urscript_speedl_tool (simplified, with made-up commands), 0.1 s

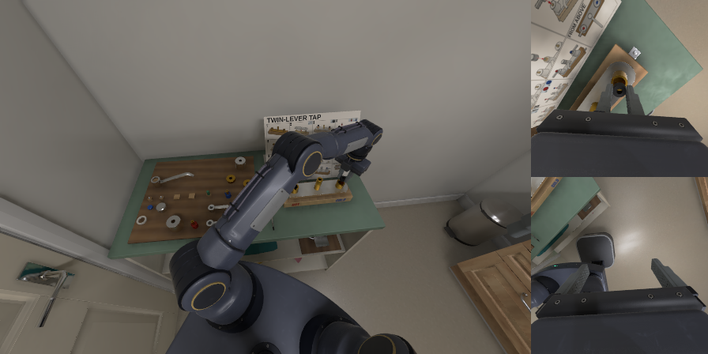R 469 297 99, 0 100 0, 90 0 -43, 110. L 320 606 478, 0 100 0, 64 0 -77, 23. Base. Head 25 52. Camera 1584, 0 78 62, 100 0 0

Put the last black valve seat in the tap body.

right: speedl(in_tool([0.000, 0.000, 0.000, 0.00, 0.00, 0.00]), a=5)
right: rq_move(0)
left: speedl(in_tool([0.000, 0.000, 0.011, 0.00, 0.00, 0.00]), a=5)
left: rq_move(254)
set_base([0.000, 0.000, 0.00])
set_head([0.00, 0.00])
